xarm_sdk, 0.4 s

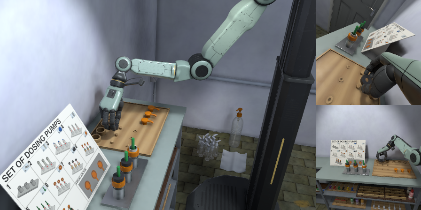R 634 273 75, 1 0 -100, 22 98 0, 30, tips 19 30 149, 31 80 150, 8 80 149, -13 52 67. Camera 267 1446 883, 13 -86 -50, -98 -17 4
arm.set_servo_cartesian([634.3, 272.8, 75.0, -179.9, 0.3, 167.5])
arm.set_gripper_position(221)
arm.move_thumb(19.1, 30.4, 148.6)
arm.move_index(31.3, 79.5, 150.4)
arm.move_middle(7.8, 79.5, 149.4)
arm.move_ring(-13.4, 51.7, 67.2)

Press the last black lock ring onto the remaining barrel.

arm.set_servo_cartesian([591.5, 331.3, 126.6, -180.1, -0.1, 152.6])
arm.set_gripper_position(115)
arm.move_thumb(21.0, 44.9, 145.7)
arm.move_index(29.6, 70.9, 148.3)
arm.move_middle(7.7, 73.4, 147.3)
arm.move_ring(-13.4, 51.1, 67.6)
